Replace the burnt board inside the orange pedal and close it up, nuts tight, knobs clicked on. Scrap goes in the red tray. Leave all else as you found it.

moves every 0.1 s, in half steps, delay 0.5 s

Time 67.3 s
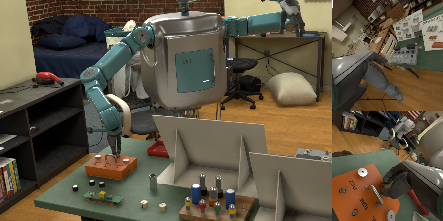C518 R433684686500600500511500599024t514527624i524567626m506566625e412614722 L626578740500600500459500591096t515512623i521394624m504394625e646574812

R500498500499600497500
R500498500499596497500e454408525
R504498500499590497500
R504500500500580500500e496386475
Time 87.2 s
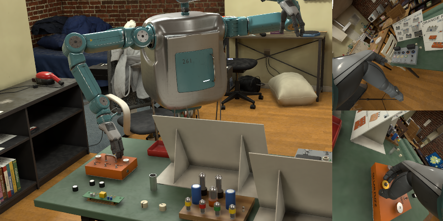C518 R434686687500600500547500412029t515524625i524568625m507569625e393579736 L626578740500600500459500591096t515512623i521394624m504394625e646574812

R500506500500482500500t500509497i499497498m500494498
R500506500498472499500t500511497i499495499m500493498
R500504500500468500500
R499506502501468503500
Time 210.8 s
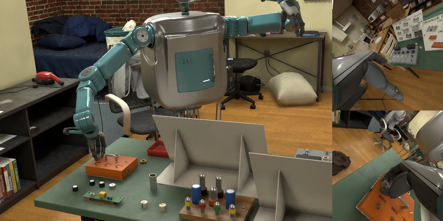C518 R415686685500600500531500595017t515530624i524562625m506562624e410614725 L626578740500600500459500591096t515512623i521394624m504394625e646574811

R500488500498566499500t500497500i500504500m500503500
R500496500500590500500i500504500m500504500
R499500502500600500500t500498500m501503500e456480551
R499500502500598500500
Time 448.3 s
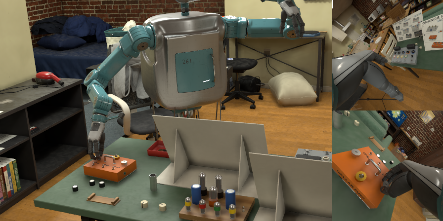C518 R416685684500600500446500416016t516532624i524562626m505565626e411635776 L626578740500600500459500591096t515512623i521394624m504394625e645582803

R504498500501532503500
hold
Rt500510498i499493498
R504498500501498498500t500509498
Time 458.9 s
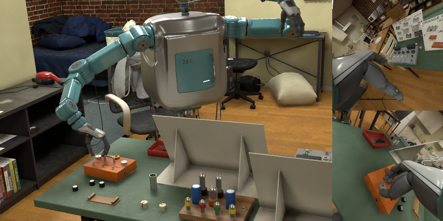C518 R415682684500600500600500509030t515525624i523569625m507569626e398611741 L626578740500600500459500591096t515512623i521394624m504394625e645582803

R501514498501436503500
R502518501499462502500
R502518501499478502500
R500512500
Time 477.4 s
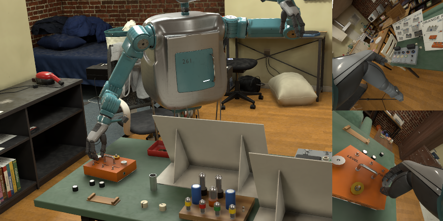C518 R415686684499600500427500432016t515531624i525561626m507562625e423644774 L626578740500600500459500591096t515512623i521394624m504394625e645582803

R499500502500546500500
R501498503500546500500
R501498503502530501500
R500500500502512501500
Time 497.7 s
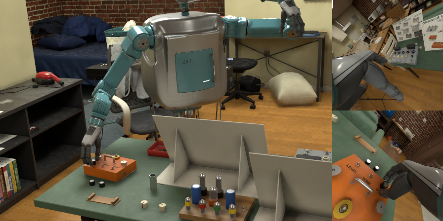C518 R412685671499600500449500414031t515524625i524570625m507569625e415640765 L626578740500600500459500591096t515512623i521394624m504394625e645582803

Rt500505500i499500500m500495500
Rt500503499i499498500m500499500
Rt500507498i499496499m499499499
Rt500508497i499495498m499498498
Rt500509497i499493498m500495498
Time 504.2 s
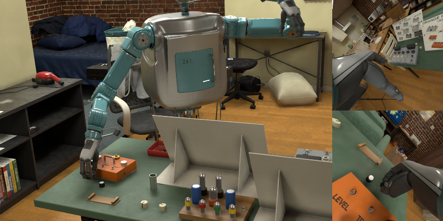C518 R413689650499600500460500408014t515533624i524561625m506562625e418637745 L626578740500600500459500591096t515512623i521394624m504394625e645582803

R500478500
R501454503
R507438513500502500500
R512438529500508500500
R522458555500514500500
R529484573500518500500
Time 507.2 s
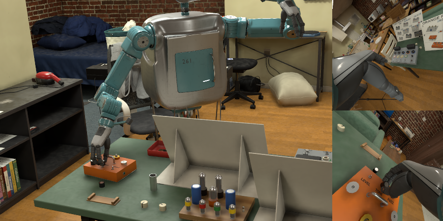C518 R422684665499600500447500415014t514533624i523561625m506562625e419641757 L626578740500600500459500591096t515512623i521394624m504394625e645582803

Rt500499500i500501500m500501500
Rt500499500i500502500m500502500
Rt500499500i500503500m500503500
Rt500498500i500503500m500503500
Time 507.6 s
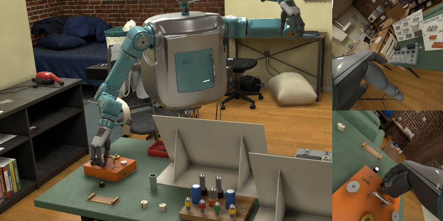C518 R423684665499600500447500415014t514533624i523561625m506562625e419641757 L626578740500600500459500591096t515512623i521394624m504394625e645582803

Rt501494500i500505500m500505500
Ri500505500m500503500
Rm500502500
hold
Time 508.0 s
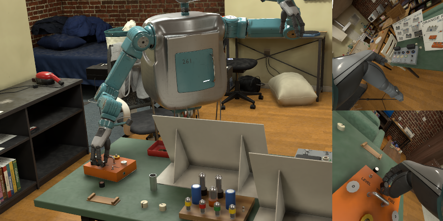C518 R422684665499600500447500415019t514530624i524563625m506565625e419641757 L626578740500600500459500591096t515512623i521394624m504394625e645582803

hold
hold
R501494498
R499486497
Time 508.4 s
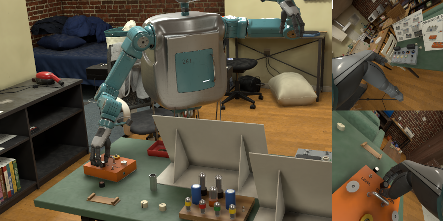C518 R422684665499600500447500415028t515525624i524568625m506569625e419641757 L626578740500600500459500591096t515512623i521394624m504394625e645582803

R497480496
R497476496
R493480487
R486488476
R483498473
R486504479
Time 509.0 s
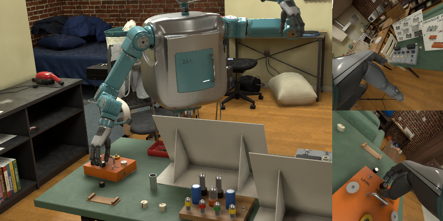C518 R422683665499600500447500415030t515525624i524569625m506569625e419641756 L626578740500600500459500591096t515512623i521394624m504394625e645582803

R492508489
R497512496
R499516497
R500518500
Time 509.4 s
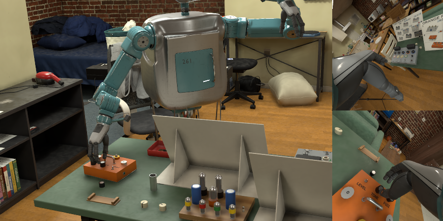C518 R420679661499600500447500415030t515525624i524569625m506569625e418639752 L626578740500600500459500591096t515512623i521394624m504394625e645582803

R499520502
R499522502
hold
hold
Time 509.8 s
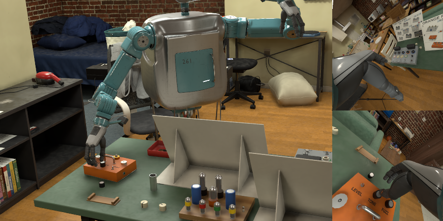C518 R419681659499600501447500415030t515525624i524569625m506569625e418639751 L626578740500600500459500591096t515512623i521394624m504394625e645582803

R500516504t501500501
R500504504
R500496504
R503488504
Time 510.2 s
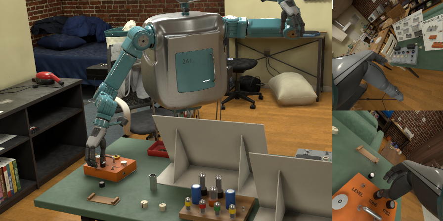C518 R419682658500600500447500415030t515524624i524569625m506569625e419640751 L626578741500600500459500591096t515512623i521394624m504394625e645582803

R508484514t500499500
R515490526
R517502527
R513512518
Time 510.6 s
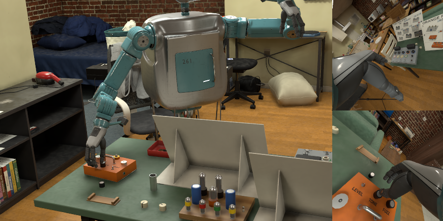C518 R419681659500600501447501415029t515525625i524569625m506569625e418640751 L626578740500600500459500591096t515512623i521394624m504394625e645582803

R508522511
R503524504
R500520500
R500512500
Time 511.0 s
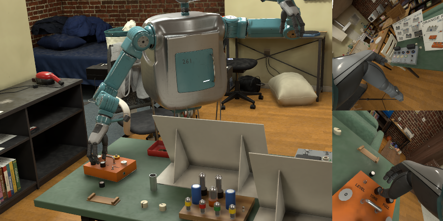C518 R421679663500600500447500415030t515524625i524569625m506569625e418640754 L626578740500600500459500591096t515512623i521394624m504394625e645582803

R500506500
hold
hold
Rt500504500i500498500m500497500
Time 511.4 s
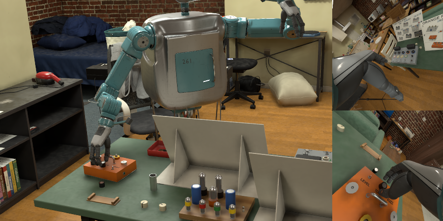C518 R422684665499600500447500415030t515524625i524569625m506569625e420642757 L626578740500600500459500591096t515512623i521394624m504394625e645582803

Rt500506500i500492500m500495500
Rt500506500i500490500
Rt500505500i500495500m500495500
Rt499500500i500497500m500495500
Rt500502499i500499500m500500499
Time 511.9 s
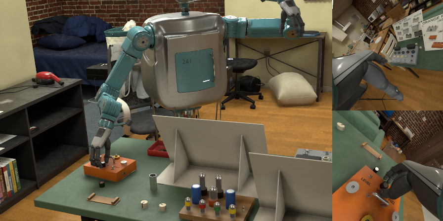C518 R422685665499600500447500415029t515525625i524569625m506568625e420642757 L626578740500600500459500591096t515512623i521394624m504394625e645582803

Rt500506498i499497499m500500499
Rt501510497i499496498m500499498
Rm500498499
R500498500i500496499
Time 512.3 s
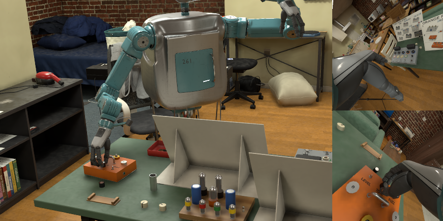C518 R422685665499600500447500415018t515529625i524562626m506562625e420642757 L626578740500600500459500591096t515512623i521394624m504394625e645582803

R498496499m500498500
R498496499i499495499
Rt501509498m500497499
Rt501510498
Rt501511497i499494498m500496498
Rm500497499
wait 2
Rt500506498i499497499m500498499
R500500500500498500500t500501500i500501500m500500499
Rt500499500m500501500
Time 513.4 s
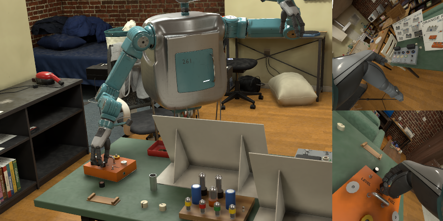C518 R422685665499600500447500415015t515531624i524560625m506562624e420642757 L626578740500600500459500591096t515512623i521394624m504394625e645582803

R500498500500500500500t500499500i500502500m500502500
R500490500500502500500t500498500i500502500m500503500
R500480500t500498500i500503500m500503500
R500466500t500494500i500507500m500506501
R499456497500494500500t500496500
R498464478500464500500
R498480458502432501500
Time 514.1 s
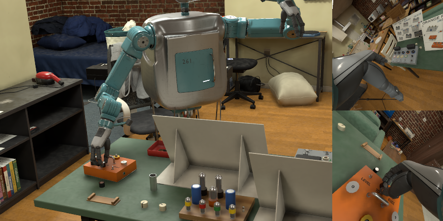C518 R422684665499600500447500415019t515529625i524562625m506563624e420642757 L626578740500600500459500591096t515512623i521394624m504394625e645582803

R496492445503412499500
R496500441501404498500
R495502443499408497500
R493504446499414497500
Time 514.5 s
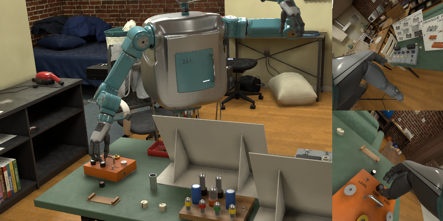C518 R422677664499600500451500413030t515524625i524569625m506569625e416639755 L626578740500600500459500591096t515512623i521394624m504394625e645582803

R491518454498430499500
R492542464498448499500
R499556481498468499500
R502550492498486499500
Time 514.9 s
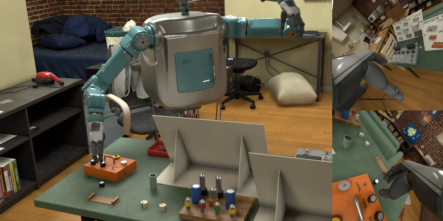C518 R422675652499600501513502401031t515524625i524570625m506569625e405625744 L626578740500600500459500591096t515512623i521394624m504394625e645582803

R500534500
R500516500
R500504500499500502500
hold
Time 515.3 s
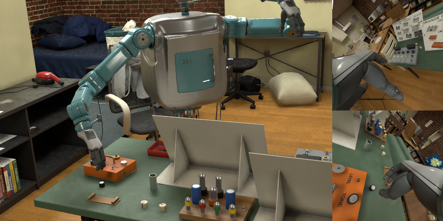C518 R420681643500600501556501417031t515524625i524570625m506569625e411622731 L626578740500600500459500591096t515512623i521394624m504394625e645582803

hold
hold
hold
R506514506
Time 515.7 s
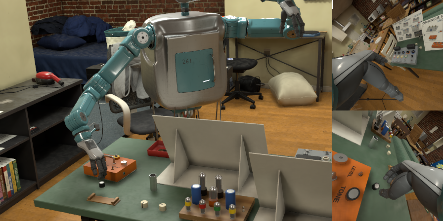C518 R421687643500600500559500419031t515524625i524570625m506569625e414624729 L626578740500600500459500591096t515512623i521394624m504394625e645582803

R510528510
R510534510
R507530508
R503526504
R502524501
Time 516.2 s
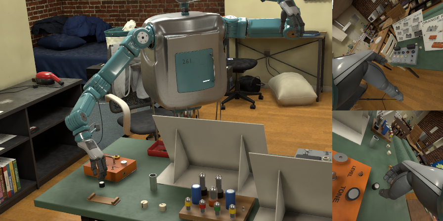C518 R421688643499600500559500419031t515524625i524570625m506569625e414624730 L626578740500600500459500591096t515512623i521394624m504394625e645582803

R502516501
hold
R500500500
hold
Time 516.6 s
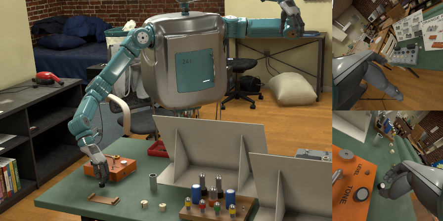C518 R422694645499600500559500419031t515524625i524570625m506569625e416627730 L626578740500600500459500591096t515512623i521394624m504394625e645582803

Rt500504500i500497500m500498500
Rt500510500i500492500m500492500
Rt500512500i500488500m500488500
Rt500505499i500498500m500498500
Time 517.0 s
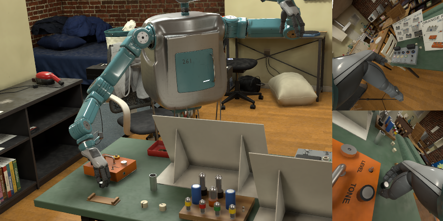C518 R423697645500600500559500419031t515524625i524570625m506569625e417628730 L626578740500600500459500591096t515512623i521394624m504394625e645582803

Rt501510497i499497499m500497498
Rt502516494i499496497m499495496
Ri499494498m499493497
R500494500t501514496i499493498m500492497
R500486500t500512496i499492498
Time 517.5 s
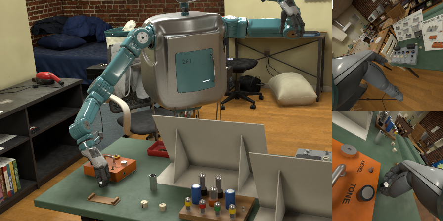C518 R423697645500600500559500419016t515531625i524562626m507563626e417628730 L626578740500600500459500591096t515512623i521394624m504394625e645582803

R498476499
R500470500t500513496
R500470500
R500474500
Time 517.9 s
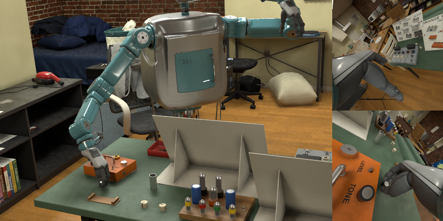C518 R423697645500600500559500419014t516535623i524563625m506564625e417628730 L626578740500600500459500591096t515512623i521394624m504394625e645582803

R500486500
hold
hold
hold
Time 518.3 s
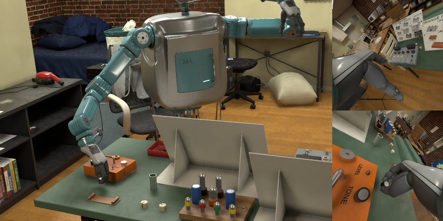C518 R423691645499600500559500419014t516534624i524562625m507563625e414626731 L626578740500600500459500591096t515512623i521394624m504394625e645582803

hold
R500480500
R500458500500502500500
R502440505500512500500e462472520
R507436513500528500500e458474536
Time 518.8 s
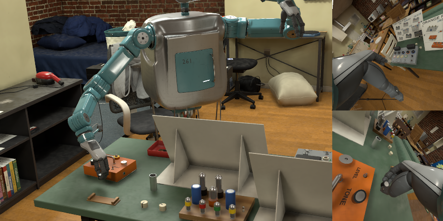C518 R423689645499600500559500419014t515534624i524561625m507563625e413625732 L626578740500600500459500591096t515512623i521394624m504394625e645582803

R514456524500550500500t501515495e475504550
R520480531501570498500t501516495i498493498m499492497e496532557
R519494536501582498500e514548553
R518498535500586500500e533556541
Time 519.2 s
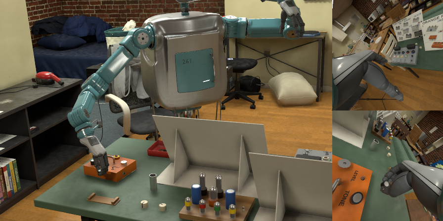C518 R423681645499600500556500417014t515534624i524561625m507563625e409622734 L626578740500600500459500591096t515512623i521394624m504394625e645582803

R518500535497586501500
R519502533497584501500
R518508526500568500500
R513512518502546501500
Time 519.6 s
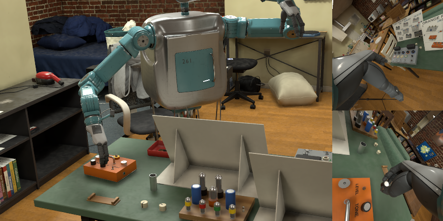C518 R426675652499600501513501401013t515534624i524562625m506563625e407627745 L626578740500600500459500591096t515512623i521394624m504394625e645582803

R509510509502524501500
R503504504
hold
hold
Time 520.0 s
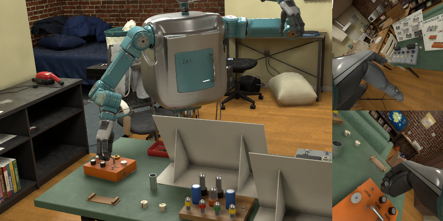C518 R430675658500600499456499410013t515534624i524562625m506563625e418638750 L626578740500600500459500591096t515512623i521394624m504394625e645582803

hold
hold
hold
hold
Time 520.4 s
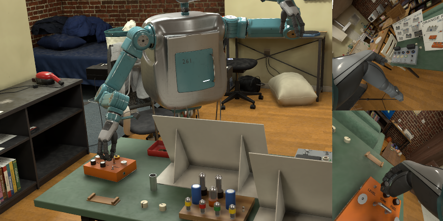C518 R431676660499600500447500415013t515534624i524562625m506563625e421640749 L626578740500600500459500591096t515512623i521394624m504394625e645582803

hold
R507512495t500515495i499492497
R514522492
R515524494
R511520497
R505518498
R501516498
R500516500
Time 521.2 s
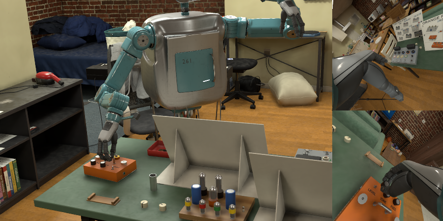C518 R431677659499600500447500415013t515534624i524562625m506563625e421641749 L626578740500600500459500591096t515512623i521394624m504394625e645582803

R500514500
hold
hold
hold
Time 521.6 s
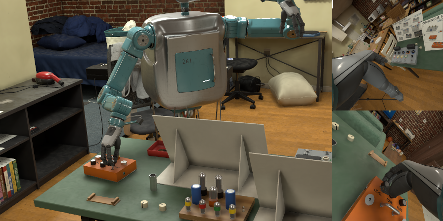C518 R433682658499600500447500415013t515534624i524561625m506563625e424642749 L626578740500600500459500591096t515512623i521394624m504394625e645582803

Rt500508498i499496499m500496499
Rt500501500i500499500m500499500
Rt500499500i500501500m500501500
Rt500499500i500502500m500502500
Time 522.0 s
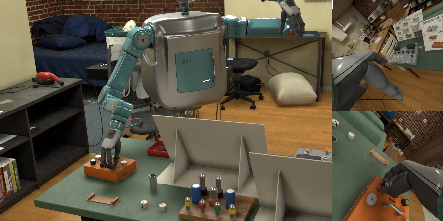C518 R434685658499600500447500415013t515534624i524561625m506563625e424642749 L626578740500600500459500591096t515512623i521394624m504394625e645582803

Rt500499500i500503500m500502500
Rt500498500i500503500m500503500
Rt500493500i500506500m500505500
Ri500504500
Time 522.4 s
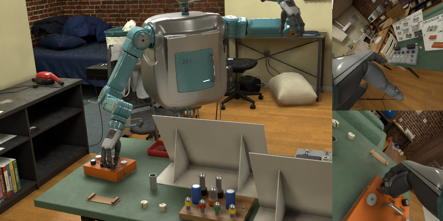C518 R433685658499600500447500415016t515532624i524562625m506564625e424642749 L626578740500600500459500591096t515512623i521394624m504394625e645582803

Rm500502500
hold
Rt501499500
hold
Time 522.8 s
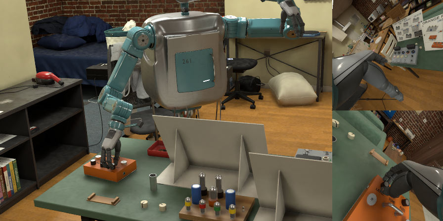C518 R433685658499600500447500415023t514529624i524566625m506568625e424642749 L626578740500600500459500591096t515512623i521394624m504394625e645582803

R500494500
R498486499
R495478497
R494476494
R492480486
R486490476
